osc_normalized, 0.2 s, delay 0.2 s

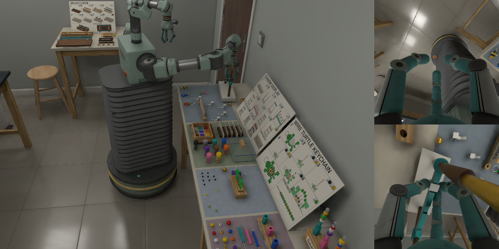R 570 -206 942, -12 -19 -97, -85 52 0, 12, tips 0 -23 148, 9 5 147, -7 5 147. L 329 318 1036, 0 0 -100, 76 -65 0, 32, tips 0 24 146, 21 -12 147, -21 -12 147. Base. Camera -359 -1689 1867, 32 73 -61, 93 -38 3

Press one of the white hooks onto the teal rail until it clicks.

[0.000, 0.000, 0.000, 0.000, 0.000, 0.000, 1.00, 0.000, 0.000, 0.000, 0.000, 0.000, 0.000, 0.000, 0.000, 0.000, 0.000, 0.000, 0.000, 0.000, 0.000, 0.000, 0.54, 0.000, 0.000, 0.000, 0.000, 0.000, 0.000, 0.000, 0.000, 0.000, 0.000, 0.000, 0.000]
